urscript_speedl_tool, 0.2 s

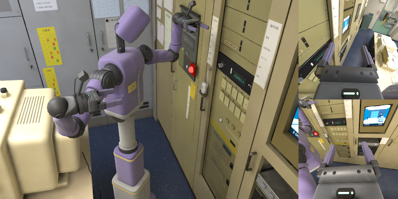R -126 429 689, 90 7 43, 44 -2 -90, 68. L 247 365 1205, 55 7 -83, -83 -4 -55, 68. Camera 2078, -1 54 84, 100 2 0

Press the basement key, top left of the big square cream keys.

speedl(in_tool([0.000, -0.002, -0.001, 0.00, 0.00, 0.00]), a=5) # right
rq_move(0) # right
speedl(in_tool([-0.002, 0.000, -0.001, 0.00, 0.00, 0.00]), a=5) # left
rq_move(0) # left
